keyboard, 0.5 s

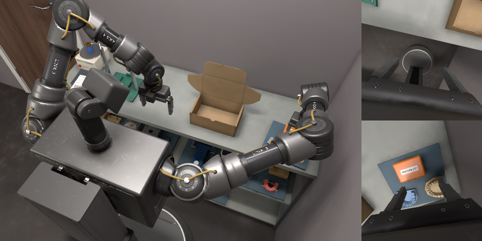R 461 1043 685, 4 100 6, 84 0 -55, 82. L -129 902 746, 0 100 0, 92 0 -40, 110. Base. Camera 1123, -3 80 60, 100 4 0

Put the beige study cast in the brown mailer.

R> d7 f3 s43 k3 e4 j2
